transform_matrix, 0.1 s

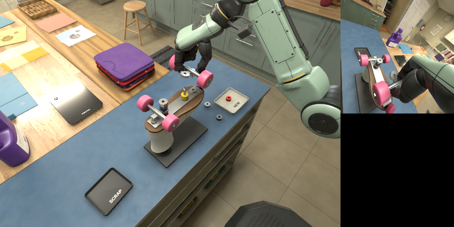R 609 105 301, 0 0 -100, 76 65 0, 8, tips 20 37 148, 22 73 149, 8 54 76, -13 52 67. Camera 269 484 704, 49 -42 -76, -68 -74 -3
matrix: -0.655 0.756 0.001 0.609 0.756 0.655 0.001 0.105 0.000 0.001 -1.000 0.301; gripper: 0.008; thumb: 0.020 0.037 0.148; index: 0.022 0.073 0.149; middle: 0.008 0.054 0.076; ring: -0.013 0.052 0.067

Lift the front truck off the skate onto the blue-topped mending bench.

matrix: -0.648 0.761 0.002 0.619 0.761 0.648 -0.008 0.096 -0.007 -0.004 -1.000 0.303; gripper: 0.000; thumb: 0.021 0.052 0.143; index: 0.024 0.059 0.144; middle: 0.008 0.054 0.075
